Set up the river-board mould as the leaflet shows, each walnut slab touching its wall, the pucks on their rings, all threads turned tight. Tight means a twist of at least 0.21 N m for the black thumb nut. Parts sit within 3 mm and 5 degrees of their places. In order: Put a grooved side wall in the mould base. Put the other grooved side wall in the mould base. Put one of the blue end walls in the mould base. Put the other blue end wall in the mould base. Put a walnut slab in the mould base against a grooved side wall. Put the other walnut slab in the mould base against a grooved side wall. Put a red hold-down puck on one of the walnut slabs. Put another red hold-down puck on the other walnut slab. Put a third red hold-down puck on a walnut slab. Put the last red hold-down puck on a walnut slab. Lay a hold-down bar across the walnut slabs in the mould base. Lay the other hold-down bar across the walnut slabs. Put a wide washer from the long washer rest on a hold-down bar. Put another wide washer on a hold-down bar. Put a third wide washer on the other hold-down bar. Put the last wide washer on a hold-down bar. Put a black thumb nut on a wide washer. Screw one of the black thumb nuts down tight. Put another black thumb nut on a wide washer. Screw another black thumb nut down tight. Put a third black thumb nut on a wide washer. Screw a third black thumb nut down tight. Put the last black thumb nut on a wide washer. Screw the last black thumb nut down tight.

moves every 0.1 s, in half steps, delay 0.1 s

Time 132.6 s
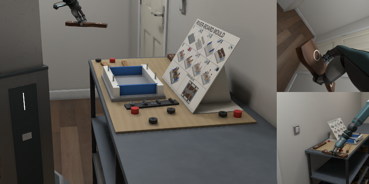C520 R422594823541591498507499600050t515512624i521577625m504578625e364491737

B500499490
B500499481
B499499472
R500498500 B498499464
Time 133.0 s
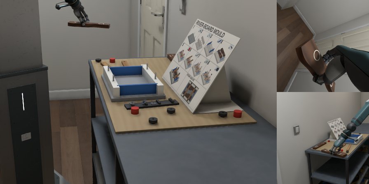C520 R427594820541591496511499599050t515512624i521577625m504578625e366491736

B498499456
R501498499 B498499449
R500500500 B498499442
R501500498t501514498 B498499436
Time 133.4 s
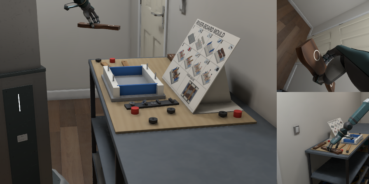C520 R444594808540591491524499597050t515512624i521577625m504578625e372491733

B497499431
B497499426
R501498498 B496499421
B496499417
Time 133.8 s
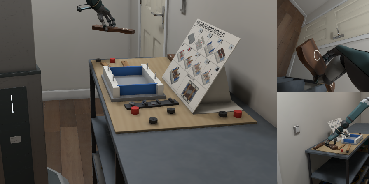C520 R467594786538591483543499590050t515512624i521577625m504578625e380491728

B496499415
B496499412
B496499411
B496499411
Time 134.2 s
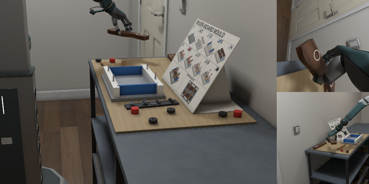C520 R488594755532591474564499577050t515512624i521577625m504578625e389491719

B496499411
B496499412
B496499413
B496499416
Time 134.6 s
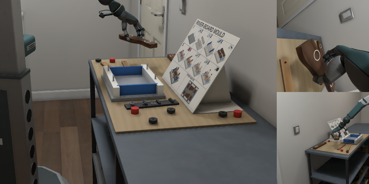C520 R500594717525591467581499559050t515512624i521577625m504578625e396491708

B496499420
B496498424
B496498429
B497498435
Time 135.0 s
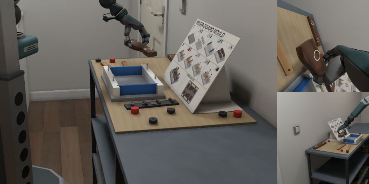C520 R503594682517591462592499539050t515512624i521577625m504578625e400491696

B497498440
B498498447
R500498500 B498498455
R500498500 B498498463
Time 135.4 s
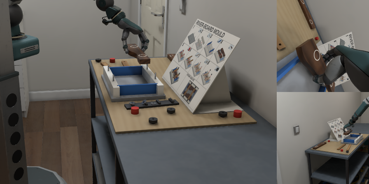C520 R501594656510591460597499523050t515512624i521577625m504578625e401491686

R501500502 B498498471
B499498477
B499498486
R499498503
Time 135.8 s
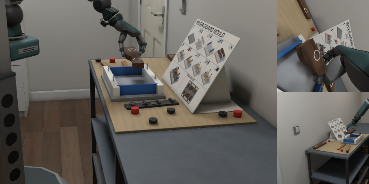C520 R498594645507591459599499516050t515512624i521577625m504578625e401491682

hold
hold
hold
R502518499497498499500 B500500500
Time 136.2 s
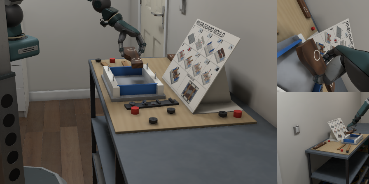C520 R498594644507591459599499515050t515512624i521577625m504578625e400491681

R501540497493494499500
R503556496491492500500
R503556496490492499500
R502546499
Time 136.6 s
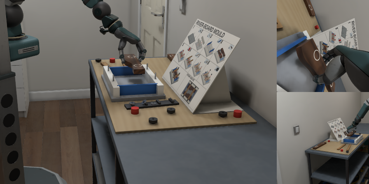C520 R498602643509589456598500519050t515512624i521577625m504578625e404493680

R500534500497498499500
R500518500
hold
hold
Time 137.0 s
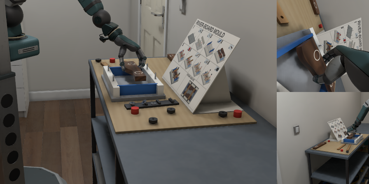C520 R498609643510588454598500521050t515512624i521577625m504578625e408496678

hold
R500502500
R502506499
R502510499
R500512500
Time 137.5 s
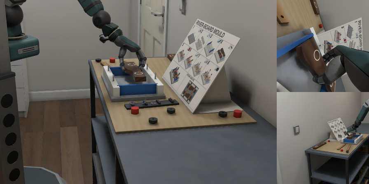C520 R499609643510588454598500521050t515512624i521577625m504578625e409497678

R500514500
R500512500
R500508500
hold
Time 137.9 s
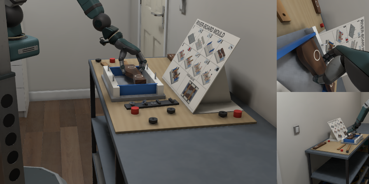C520 R499612643510588454598500521050t515512624i521577625m504578625e410498677

hold
hold
R499512498
R497526499
R498532501
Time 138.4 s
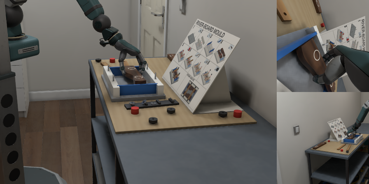C520 R499614643510588454598500521050t515513624i521577625m504578625e411499677

R500528500
R500522500
R500518500
hold
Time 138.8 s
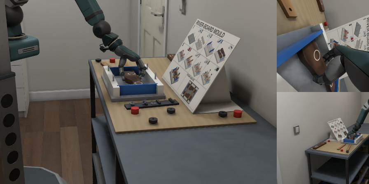C520 R498620643510588454598500521050t515513624i521577625m504578625e414502676

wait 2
R500504500t500511499i500494499
Rt500504500i500498500m500498500
Rt500499500i500501500m500501500
R499502498t500497500i500504500m500504500
Rt500496500i500506500m500506500
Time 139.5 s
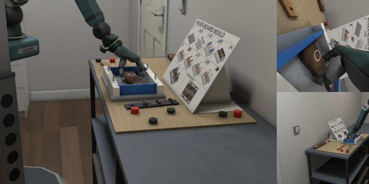C520 R499620643511588454598499521051t514511624i520577625m504578625e415502676

hold
R500502500
Rt501500500i501504501
Ri501505501
hold
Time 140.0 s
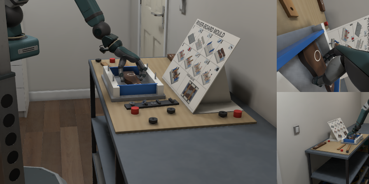C520 R498620643510588454598499521059t515507624i520580625m504583625e415502676

R502502499502502499500i501505500
R501498497502506492500i501505500
R497494495504510482500i501505500
R495490496503512476500i500501500
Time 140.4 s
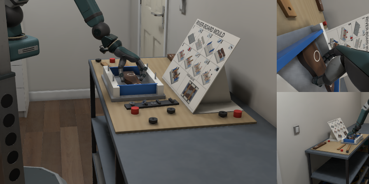C520 R499620643513588455598495518061t515507624i521584626m504583625e415502676

R495490496502510474500t500502500i500501500
R501494497504510475500t500506500i500497500m500498500
R505496497508512477500i500496500m500497500
R508496498510512476500t500501500i500496500m500497500
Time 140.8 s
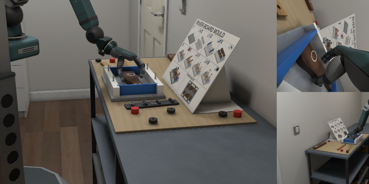C520 R499618642525586456597477510059t515509624i521584626m504583625e415502675

R506496499509510475500t500502500i500500499m500499500
R506496499507510476500t500506500i500498500m500499500
R506496499507508476500t501510500i500497500m500498500
R509498500507506480500t501513499i500494500m500497499
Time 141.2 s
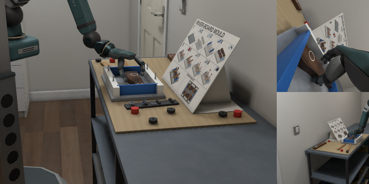C520 R500617642537584459592460501054t515512624i521581625m504580625e416504674

R510500501508506486500t501507500i500497500m500499500
R510502501510504492500t500506499i500497499m500499499
R512502500510504497500t500504500i500498500
R512500500506502499500t501510498i500492499m500493499
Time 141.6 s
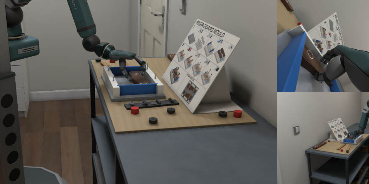C520 R503617642542583463588452494042t515520624i521576625m504578625e419507673

R510500501t501510499m500493500
R506500503t501510498i500493499m500493500
R505500502i500496500m500495500
Rt501494501i500504501m500502501
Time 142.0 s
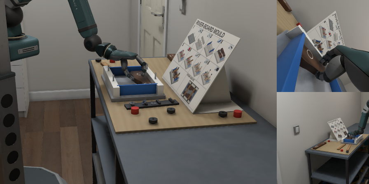C520 R504617642542583464588452493030t514525623i521569624m504571624e419507673

Rt502493501
R503500501
Rt502496501
R498498501t501498501
R496490500t501500500
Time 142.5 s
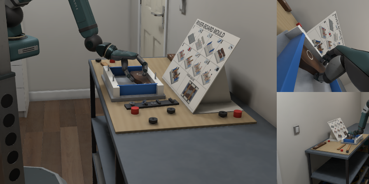C520 R505617642543583464588452493040t515518624i521573625m504573625e419507673

R493480499t500501500
R495466498t500502500
R497454499t499502500
R500446500
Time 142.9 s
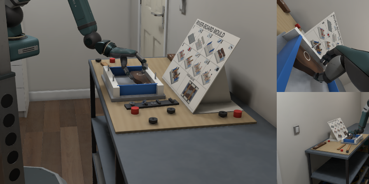C520 R504614642542583464588452493040t516518625i521573625m504573625e417504674

R500444500
R500446500
R500454500
R500472500
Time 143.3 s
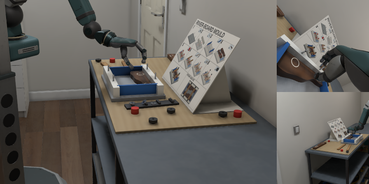C520 R504602642542583464588452493039t515520625i521573625m504573625e410498677

hold
hold
hold
R515498524505496504500t500489500i500512500m500512500
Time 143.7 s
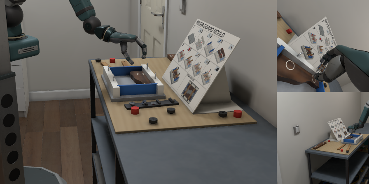C520 R504599642542583464588452493039t515520625i521573625m504573625e407496678

R534498550509492509500t500486500i500515500m500514500
R548498574511488512500m500512500
R553498587515488515500
R552498595515486515500
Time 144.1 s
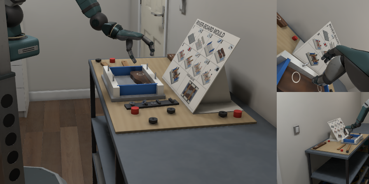C520 R511599653539588472591459496065t515507625i521587625m504587625e409496681

R552498599513486516500
R552502599513488516500
R555506600512488518500
R558510596511488517500
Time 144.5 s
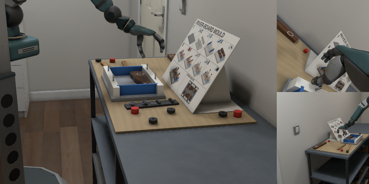C520 R520599671531593483595468500067t515506625i521588625m504587625e413498687

R559512595510490515500
R563516593509490513500
R565520590508490514500
R565524590506492515500
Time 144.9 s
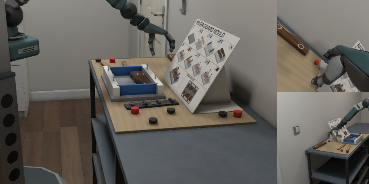C520 R532602690521597491598480505067t515506625i521588625m504587625e421505693

R564524591507492512500
R558522593506492511500
R557522594504492511500
R555522595505492513500
